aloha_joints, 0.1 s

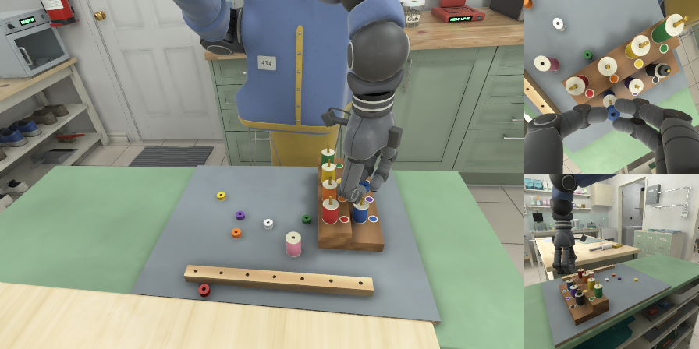R joints 127 -6 -111 95 -57 38 40, 610 284 118, -9 4 -100, -91 41 9, 7, tips 0 -16 158, 15 13 160, -15 13 160. Torso joints 482. Camera 1079 272 509, -73 -30 -61, -32 94 -9
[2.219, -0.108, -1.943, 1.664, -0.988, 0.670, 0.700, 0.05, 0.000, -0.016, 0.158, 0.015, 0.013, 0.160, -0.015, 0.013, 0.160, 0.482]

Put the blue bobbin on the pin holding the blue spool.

[2.202, -0.108, -1.949, 1.671, -0.984, 0.648, 0.703, 0.00, 0.000, -0.011, 0.156, 0.015, 0.007, 0.157, -0.015, 0.007, 0.158, 0.482]
